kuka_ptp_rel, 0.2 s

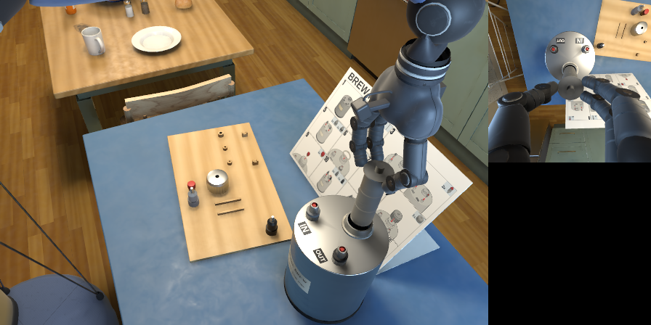R joints 122 23 -133 70 -74 37 35, 945 -288 380, -1 0 -100, -11 99 0, 40, tips 0 -32 177, 15 31 178, -15 31 178. Torso joints 784. Base. Camera 651 -658 845, 13 67 -73, 98 -19 0

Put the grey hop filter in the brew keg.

PTP_REL {A1 -0.21, A2 0.11, A3 0.08, A4 0.14, A5 0.16, A6 -0.25, A7 0.15}
GRIP(25.1)
